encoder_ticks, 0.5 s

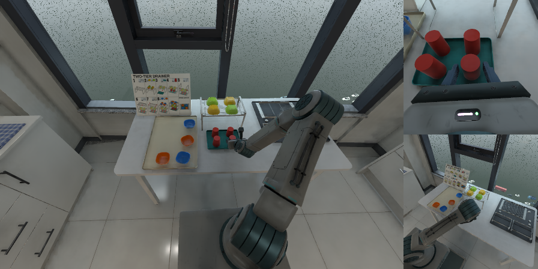R joints 41 59 29 124 -8 -42 148, 600 -85 43, 77 6 -63, 8 -100 0, 57. Torso joints 532. Base. Camera 1 146 791, 66 -4 -75, -6 -100 0
2518,2714,2376,3463,1958,1567,3733,57,532,0,0,2048

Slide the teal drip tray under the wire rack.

2528,2693,2383,3484,1959,1569,3735,57,532,0,0,2048
